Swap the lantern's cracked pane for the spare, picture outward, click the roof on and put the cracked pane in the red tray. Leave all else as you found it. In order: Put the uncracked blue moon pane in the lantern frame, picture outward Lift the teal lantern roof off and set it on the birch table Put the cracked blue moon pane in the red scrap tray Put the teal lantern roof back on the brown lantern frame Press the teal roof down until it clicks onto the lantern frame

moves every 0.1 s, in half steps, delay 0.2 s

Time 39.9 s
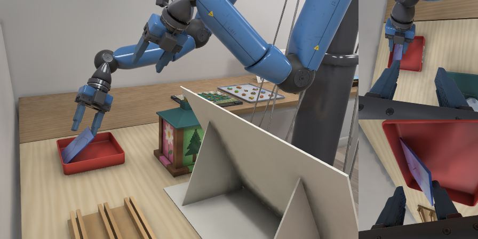C521 R434594453479579442578549539045e516527520 L479542452450580534585537538060e573542437

R524540511504500492500
R527528514504500489500
R530506514506500488500
R524466511
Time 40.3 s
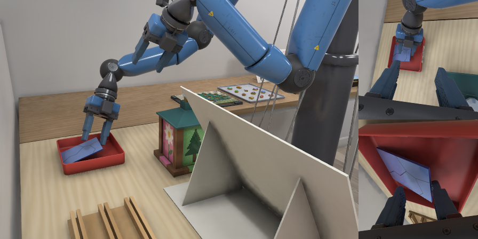C521 R440603456483581444581544539045e518528520 L479542452450580534585537538060e573542437

R520432509503500497540
R525416515502500499540
R535412521499500498540
R541422526499500498540
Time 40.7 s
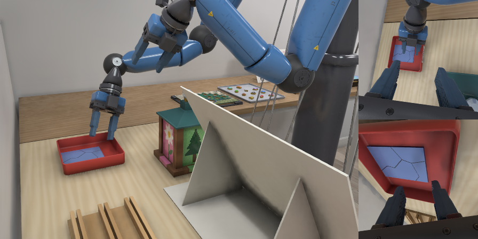C521 R445596459488583446583538540045e524532523 L479542452450580534585537538060e573542437

R543436527500498500540
R533456522500498500527
R521472514
R509488505
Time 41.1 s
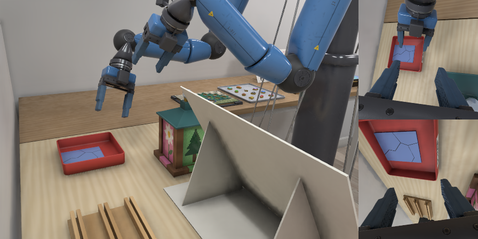C521 R454579464488583446583538540081e533538528 L479542452450580534585537538060e573542437

hold
hold
R500498500
hold
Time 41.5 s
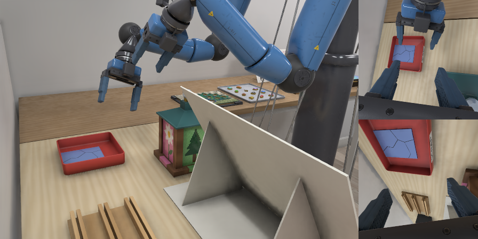C521 R456576466488583446583538541093e536539529 L479542452450580534585537538060e573542437

hold
hold
hold
hold
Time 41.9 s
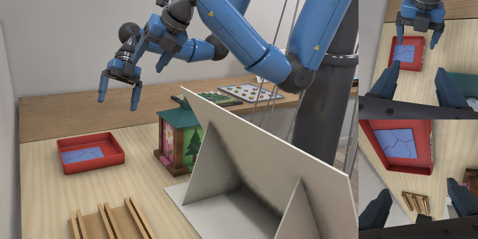C521 R456576466488583446583538541093e536539529 L479542452450580534585537538060e573542437

hold
hold
hold
hold
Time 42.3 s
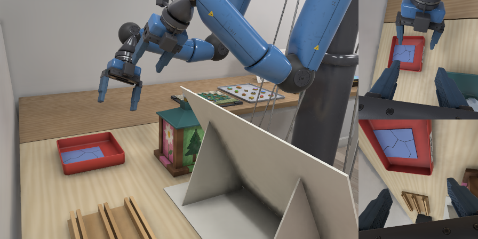C521 R456576466488583446583538541093e536539529 L479542452450580534585537538060e573542437

done
